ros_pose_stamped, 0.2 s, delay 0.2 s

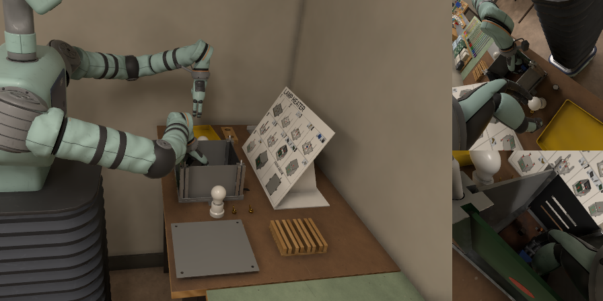R 454 108 32, -26 0 -97, 97 0 -26, 12, tips 13 28 104, 20 53 105, 6 53 105. L 483 308 193, 0 41 -91, 0 91 41, 38, tips 13 -14 104, 20 -64 105, 5 -65 105. Base. Camera 298 -986 708, 21 86 -46, 98 -19 8
right_pose: {position: {x: 0.4540, y: 0.1080, z: 0.0317}, orientation: {x: -0.702, y: -0.700, z: 0.092, w: 0.092}}
right_gripper: {position: 0.0124}
right_thumb: {thumb_x: 0.0129, thumb_y: 0.0279, thumb_z: 0.1039}
right_index: {index_x: 0.0196, index_y: 0.0529, index_z: 0.1052}
right_middle: {middle_x: 0.0062, middle_y: 0.0530, middle_z: 0.1049}
left_pose: {position: {x: 0.4830, y: 0.3082, z: 0.1926}, orientation: {x: 0.002, y: 0.978, z: 0.208, w: 0.001}}
left_gripper: {position: 0.0381}
left_thumb: {thumb_x: 0.0131, thumb_y: -0.0138, thumb_z: 0.1040}
left_index: {index_x: 0.0199, index_y: -0.0644, index_z: 0.1051}
left_middle: {middle_x: 0.0053, middle_y: -0.0647, middle_z: 0.1052}
base: {forward: 0.0000, left: 0.0000, turn_left: 0.000}

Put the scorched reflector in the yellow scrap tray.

right_pose: {position: {x: 0.4534, y: 0.1080, z: 0.0638}, orientation: {x: -0.702, y: -0.700, z: 0.092, w: 0.092}}
right_gripper: {position: 0.0003}
right_thumb: {thumb_x: 0.0149, thumb_y: 0.0468, thumb_z: 0.0967}
right_index: {index_x: 0.0181, index_y: 0.0418, index_z: 0.1013}
right_middle: {middle_x: 0.0050, middle_y: 0.0436, middle_z: 0.1010}
left_pose: {position: {x: 0.4831, y: 0.3081, z: 0.1925}, orientation: {x: 0.002, y: 0.978, z: 0.208, w: 0.001}}
left_thumb: {thumb_x: 0.0132, thumb_y: -0.0137, thumb_z: 0.1040}
left_index: {index_x: 0.0198, index_y: -0.0640, index_z: 0.1051}
left_middle: {middle_x: 0.0053, middle_y: -0.0651, middle_z: 0.1051}
